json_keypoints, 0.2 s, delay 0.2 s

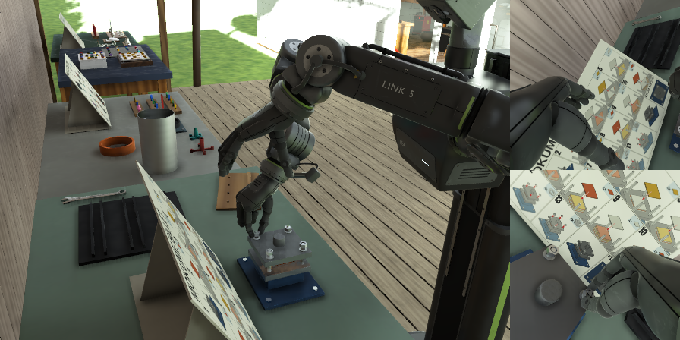R 519 126 102, 0 0 -100, 91 42 0, 3, tips 12 28 105, 13 50 106, 6 38 63, -8 34 56, -18 34 50. L 539 272 312, 0 0 -100, -94 34 0, 81, tips 13 10 103, 18 -89 104, 3 -90 105, -11 -90 102, -24 -88 86. Base. Camera 641 927 619, -13 -90 -42, -99 15 0
{"right": {"points": [518.7, 125.5, 222.2, 508.2, 120.8, 102.2, 529.2, 130.5, 102.2], "thumb": [12.3, 28.0, 104.7], "index": [13.1, 49.6, 105.9], "middle": [5.7, 37.7, 63.5], "ring": [-8.2, 34.4, 56.1], "little": [-17.8, 33.6, 50.2]}, "left": {"points": [538.5, 271.8, 432.2, 491.3, 289.1, 312.1, 585.9, 254.7, 312.2], "thumb": [12.6, 10.3, 103.3], "index": [17.7, -89.1, 104.2], "middle": [3.4, -89.5, 105.2], "ring": [-10.5, -90.1, 102.1], "little": [-23.7, -87.9, 85.7]}, "base": [0.0, 0.0, 0.000]}

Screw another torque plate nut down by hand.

{"right": {"points": [518.4, 125.7, 222.3, 505.6, 119.8, 102.3, 531.3, 131.7, 102.3], "thumb": [5.7, 25.4, 104.8], "index": [19.1, 52.9, 105.9], "middle": [5.8, 37.2, 63.0], "ring": [-8.2, 34.4, 56.2], "little": [-17.4, 33.7, 49.4]}, "left": {"points": [538.4, 272.0, 432.2, 491.2, 289.3, 312.2, 585.8, 254.9, 312.2]}, "base": [-0.1, 0.1, 0.000]}
